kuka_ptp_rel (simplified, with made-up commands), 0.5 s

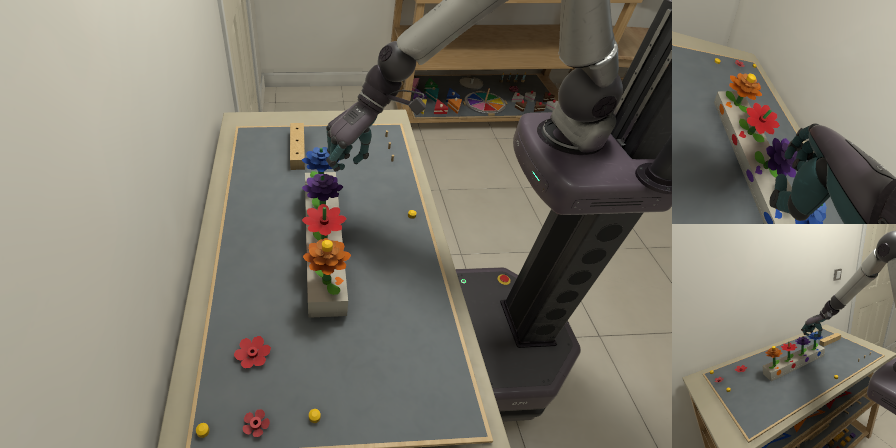R joints -6 28 -14 109 -106 -29 80, 557 36 193, 3 0 -100, 84 54 3, 13, tips 17 27 106, 17 67 108, 6 43 74, -10 40 66, -21 39 59. Torso joints 728. Base. Camera 646 812 819, -6 -69 -72, -100 6 2

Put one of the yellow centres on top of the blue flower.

PTP_REL {A1 10.79, A2 3.50, A3 4.33, A4 9.90, A5 2.46, A6 -9.81, A7 -31.71}
